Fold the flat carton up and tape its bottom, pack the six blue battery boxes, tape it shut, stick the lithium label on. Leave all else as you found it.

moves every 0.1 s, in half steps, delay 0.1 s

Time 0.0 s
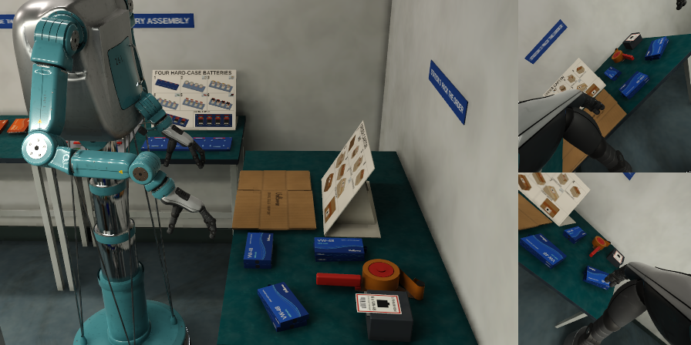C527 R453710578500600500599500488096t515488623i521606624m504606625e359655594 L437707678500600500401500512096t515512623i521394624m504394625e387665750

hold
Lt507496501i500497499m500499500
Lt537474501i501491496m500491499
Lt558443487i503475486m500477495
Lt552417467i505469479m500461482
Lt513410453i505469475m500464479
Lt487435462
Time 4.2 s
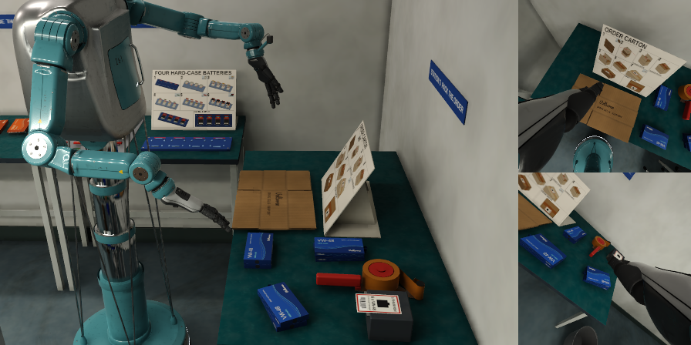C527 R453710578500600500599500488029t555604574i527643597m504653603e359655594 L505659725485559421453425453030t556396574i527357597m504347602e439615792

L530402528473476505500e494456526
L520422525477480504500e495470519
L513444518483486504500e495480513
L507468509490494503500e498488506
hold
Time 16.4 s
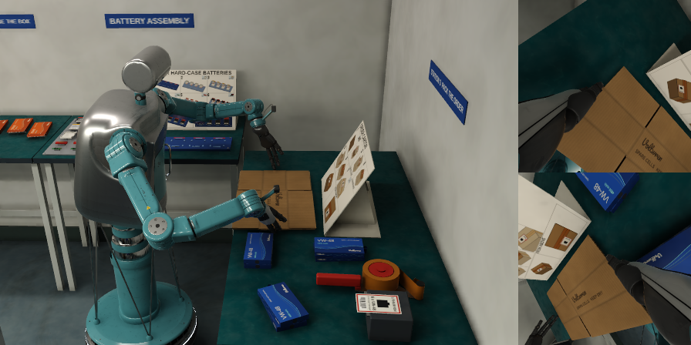C527 R507742671506505600531595493028t556604574i527643597m505651604e426729609 L512745774509538408469413461029t556396574i527357597m505348603e437722840

R502506518m499503497 L502508488
R502498522 L501508487m500499499
R502488529m498503497 L502510490
R503478531m497502498 L501510492
R504472529 L499510491
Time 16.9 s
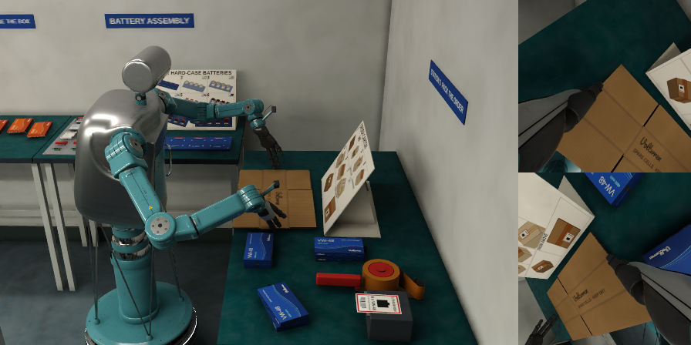C527 R508740676506507600531595492031t556604574i527643597m505657597e428729610 L512745773509540409470414459030t556396574i527357597m504346601e438723840

R501472530m499496505 L500508489m499501501
R501476532m500493508 L500508489
R502482529 L500508489m499503503
Rm501492511
Rm501491513 Lm499504505
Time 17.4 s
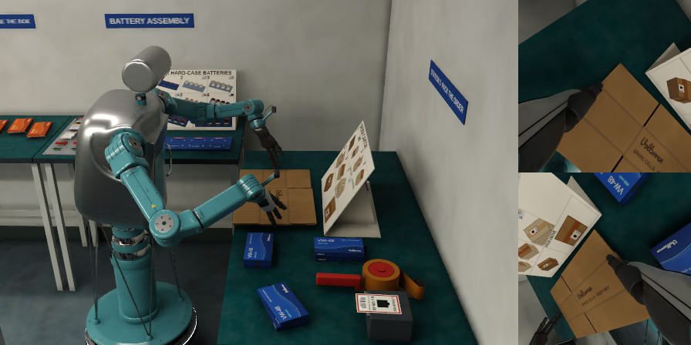C527 R508735680507509599530595489034t555604574i527643597m503664587e431728611 L512745772510541409470414458032t556396574i527357597m505343597e438723839

Rm501489516 Lm499505507
Rm501487518 Lm498506508
R498496512m501486520 Lm498505507
R491490512503498497500m501485521 L499510497m498506508
R484484513500498494500m501484521 L500508500
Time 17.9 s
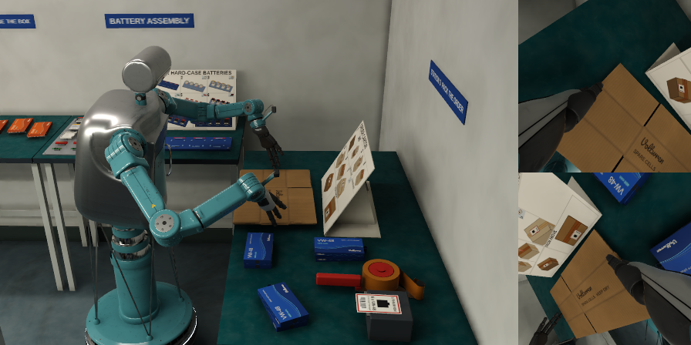C527 R507734680507510599531594488034t555604574i527643597m504662589e431727610 L512745772510541409469414458032t556396574i527357597m505343598e438723839

R482474519497500490500 L500508500490502503500
R484466524495502490500m501480522 L499508497m498507507
R490454532491504490500m501480521 Lm498507508
R493450542488506491500m500480520 L500508496m498507507
R492448555489504489500m500479520 Lm497507507
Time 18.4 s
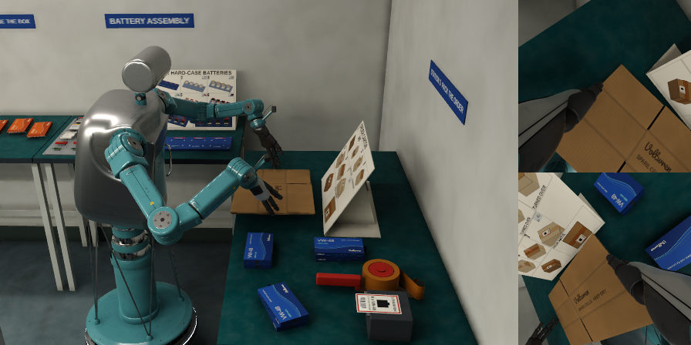C527 R505726683514524596538588473031t555604574i527643597m506656599e432722608 L513745773510541409470414458031t556396574i527357597m505345600e438722840

R493450564492504488500m499479519 L498506493
R493454568493504489500m499479519 Lm497508508
R494458566493504489500m499482515
R495464569493502489500m498487511
R496468573495502490500 Lm497508509
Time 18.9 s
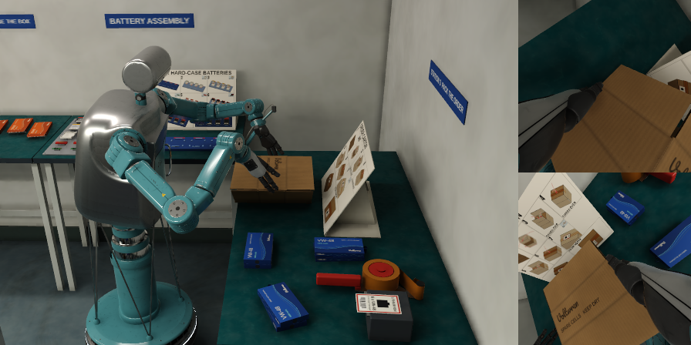C527 R503715695523535591544580459025t555604574i527643597m507645610e442718614 L513745774510540409469414459031t556396574i527357597m505345600e437722840

R497474576497502490500m495493506 L498504493
R496478578497502490500m495494505 Lm497509509
R497484580497504490500m494496504 L498502493m496510511
R496490584498502489500m494495504 L500502496
R497496582500502489500m493497503e534492562 L500500496
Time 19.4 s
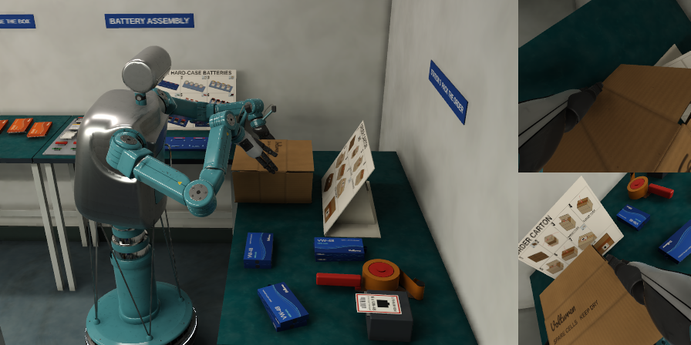C527 R503706714534541585551568447025t555604574i527643597m508645610e458711631 L513745774509540409469414459031t556396574i527357597m504345600e437722840

R498502578501502492500m492498501e529492560 L500500496m497511511
R498506574502502494500m492500500 L500500496
R497498559501502492500m496501498 L498498499m499507507
R497498537m498501499 L498496499m500506505
R500500517m499501499 Lm501505504
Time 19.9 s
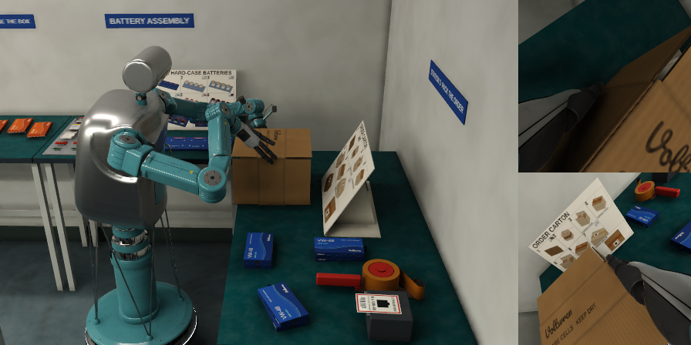C527 R502706730539541583554563444026t555604574i527643597m500647608e464709645 L512745774508538408470413461027t556396574i527357597m501353609e437722840

R502500505503500499500m499500501 Lm502501500
Rm500501500 Lm503500500
Rm501501499 Lm503501501
R499502502m501504496 Lm502500500
Rm502504495 Lm502499500
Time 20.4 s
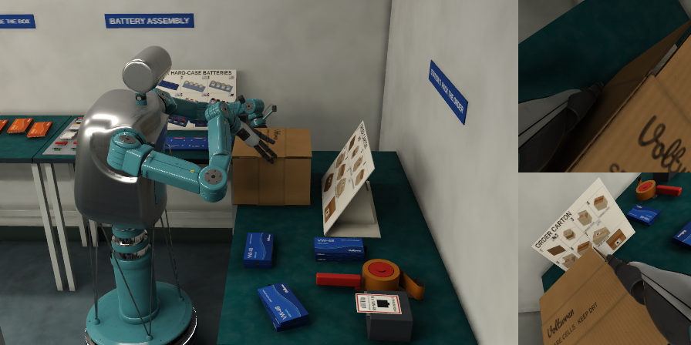C527 R502706731539540583554563444028t555604574i527643597m500650605e464709646 L512744774508537408470412462026t556396574i527357597m504354609e437722840

R494506498505494498500m503503497 L489500513493506491500m502498499
R487514495512488492500m503496503 L473498532484514475500m501495495
R482522495515484489500m503500499 L460494545479520466500m500495494
R480524497517482489500m502501498e463562467 L456492548476522463500
R480526490516480487500m501503495e453568461 L461494545478524462500
